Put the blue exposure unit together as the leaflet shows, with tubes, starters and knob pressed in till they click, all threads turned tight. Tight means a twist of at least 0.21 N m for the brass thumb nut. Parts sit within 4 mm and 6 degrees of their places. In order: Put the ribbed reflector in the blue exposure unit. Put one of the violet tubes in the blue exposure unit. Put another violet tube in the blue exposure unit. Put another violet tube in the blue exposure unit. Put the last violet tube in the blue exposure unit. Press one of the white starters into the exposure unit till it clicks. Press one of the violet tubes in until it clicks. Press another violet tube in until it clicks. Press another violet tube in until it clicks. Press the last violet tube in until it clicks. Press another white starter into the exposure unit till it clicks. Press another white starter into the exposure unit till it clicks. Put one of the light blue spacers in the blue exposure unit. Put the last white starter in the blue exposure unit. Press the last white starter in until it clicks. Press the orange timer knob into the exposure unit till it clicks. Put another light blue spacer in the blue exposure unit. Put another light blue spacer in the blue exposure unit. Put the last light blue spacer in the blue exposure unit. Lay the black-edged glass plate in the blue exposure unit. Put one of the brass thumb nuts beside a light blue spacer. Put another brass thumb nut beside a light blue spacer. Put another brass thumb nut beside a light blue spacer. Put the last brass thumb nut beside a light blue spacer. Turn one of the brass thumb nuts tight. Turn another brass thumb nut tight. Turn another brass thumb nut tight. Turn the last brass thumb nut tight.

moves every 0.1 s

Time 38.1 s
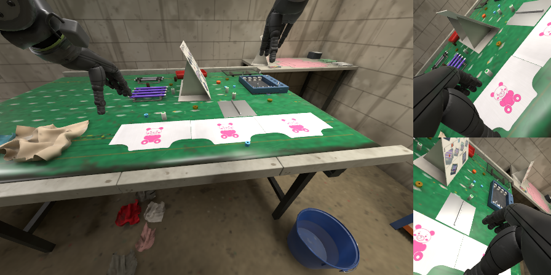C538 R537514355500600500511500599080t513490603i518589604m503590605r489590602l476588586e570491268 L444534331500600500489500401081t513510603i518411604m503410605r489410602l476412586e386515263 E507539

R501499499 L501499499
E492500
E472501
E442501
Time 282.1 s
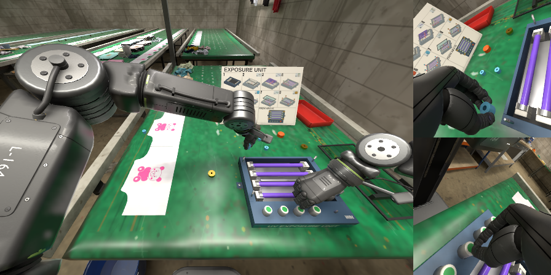C542 R565597292500600500404500473000t513533603i514545605m505536560r492535553l482533548e625533242 L535585338500600500437500423010t512473604i519451606m505451605r491464547l482465542e447523306 E500542

Rm500500502
Rt500499501m500500501l500500501
Rr500499501
R499496499
R499486499
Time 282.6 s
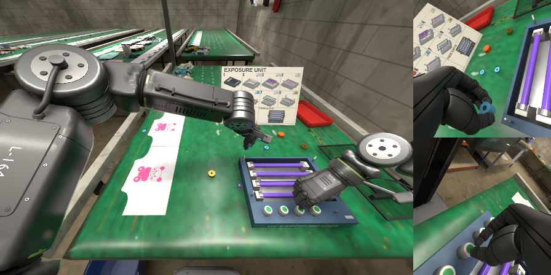C542 R565596292500600500404500473000t513532605i514547605m505536562r492534555l482533549e625533242 L534585338500600500437500423010t512473604i519451606m505451605r491464547l482465542e447523306 E500542

R499476499l501499501
R499470499
R499471498e497490494
R500481498e497492496 L499499499
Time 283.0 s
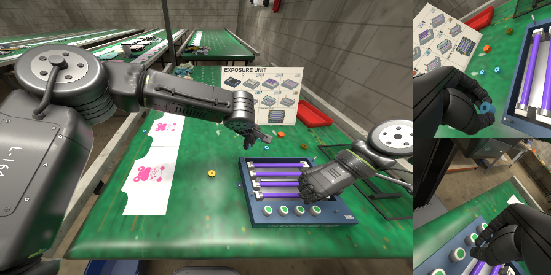C542 R565588292500600500404500473000t513532605i514547605m505536562r492534556l482533550e624530240 L534585338500600500437500423010t512473604i519451606m505451605r491464547l482465542e447523306 E500542

R500490499
hold
hold
hold
hold
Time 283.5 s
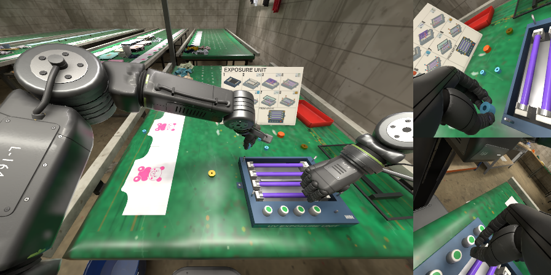C542 R565585292500600500404500473000t513532605i514547605m505536562r492534556l482533550e624528239 L534585338500600500437500423010t512473604i519451606m505451605r491464547l482465542e447522306 E500542

Rt500494501i500509502m500500506
Rt499480502i501523503m499507523
Rt500466501i504533501m498528539
Rt500464498i504533497m500547536
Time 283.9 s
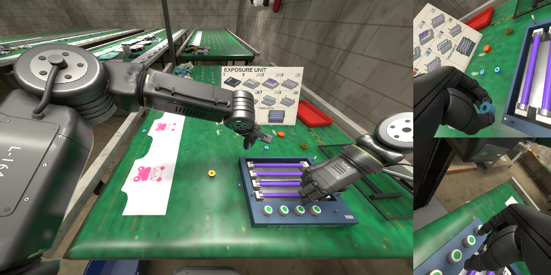C542 R565585292500600500404500473040t512508607i516573608m504549593r492534556l482533550e624528239 L534585338500600500437500423010t512473604i519451606m505451605r491464547l482465542e447522306 E500542

Rt501474496i505521496m501544521
Rt500487497m502531505
hold
Ri501503499
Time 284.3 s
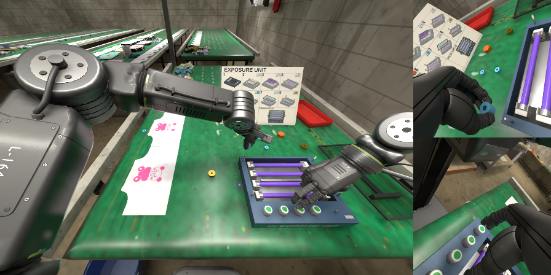C542 R565585292500600500404500473080t513490603i519586605m505588605r492534556l482533550e624528239 L534585338500600500437500423010t512473604i519451606m505451605r491464547l482465542e447522306 E500542

hold
R499496499
R499486499 Lt502487496i499509496m500507496
R499476499
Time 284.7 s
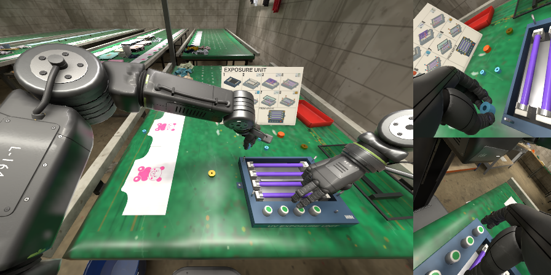C542 R565583292500600500404500473080t512490603i520588605m505589605r492534556l482533550e624528239 L534585338500600500437500423010t512473604i520451605m506451605r491464547l482465542e447522306 E500542

R499470499e497491496
R499471499e497491496
R499481499e498494498
Re499497499
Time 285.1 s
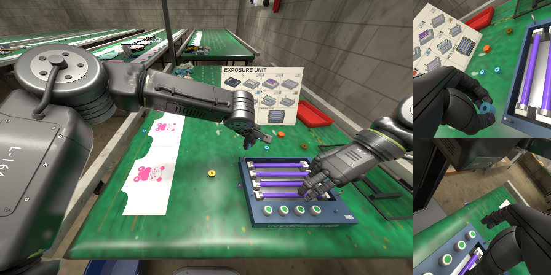C542 R565574292500600500404500473080t512490603i520588605m505589605r492534556l482533550e623525238 L535585338500600500437500423010t512474604i520452605m506451605r491464547l482465542e447522306 E500542

hold
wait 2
R499499499
R501499500500502500500
R504499502500505501500e503507497
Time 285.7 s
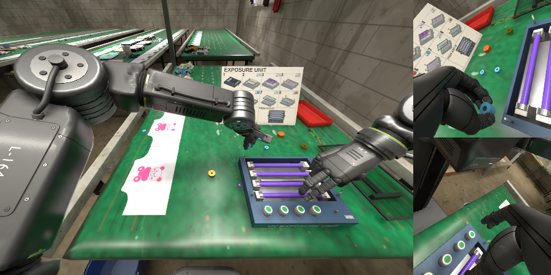C542 R565574292500600500403500474080t512490603i520588605m505589605r492534556l482533550e623525237 L535585338500600500437500423010t512474604i520452605m506451605r491464547l482465542e447522306 E500542

R507500505501509501500e504511494
R510501508501512502500e506516493
R512502511500516502500e507519492
R513503513500519503500e507523493
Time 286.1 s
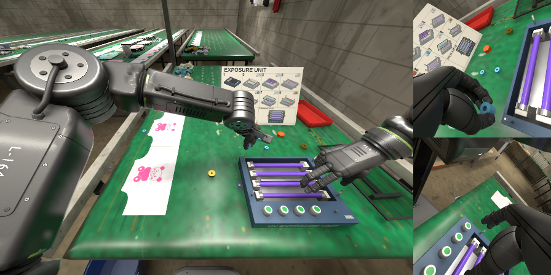C542 R569575296498600500401498489080t512490603i520588605m505589605r492534556l482533550e624530235 L535585338500600500437500423010t512474604i520452605m506451605r491464547l482465542e447522306 E500542

R514504515499521503500e507525494
R514505518498522504500e508529496
R513507521497523505500e507532502
R510508525497523506500e507534506
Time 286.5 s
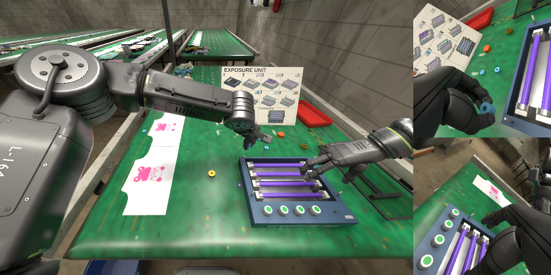C542 R574577302492600499402492516080t512490603i520588605m505589605r492534556l482533550e627539233 L534585338500600500437500423010t512474604i520452605m506451605r491464547l482465542e447522306 E500542

R507509528496523506500e506534511 Lt503486496m499506498
R503509531495523506500e505531517
R499508533494522505500e503527523
R495507536493521504500
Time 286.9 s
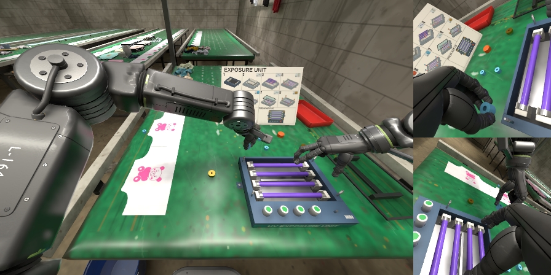C542 R575580312485599496409488539080t512490603i520588605m505589605r492534556l482533550e628550238 L534585338500600500437500423010t513473604i520452605m505451605r491464547l482465542e447522306 E500542

R492505538493520502500
R491502539494519501500e497508534 Le500501500
R491499539495519498500e495500534
R492495539496519496500e494489533 Le501499501
